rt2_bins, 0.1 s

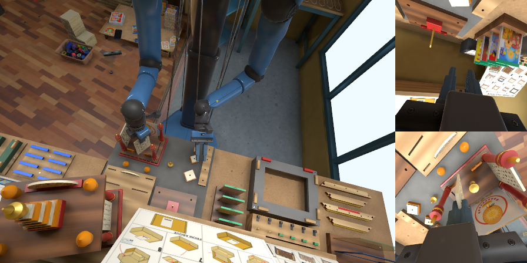R 438 -158 997, 4 2 -100, -53 -85 -3, 4. L 451 118 986, 84 22 -50, -26 97 0, 21. Base. Camera 764 65 1822, -47 1 -89, -22 97 13

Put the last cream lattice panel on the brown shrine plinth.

0 122 134 125 128 128 144 255 128 128 128 128 128 128 200 128 128 128
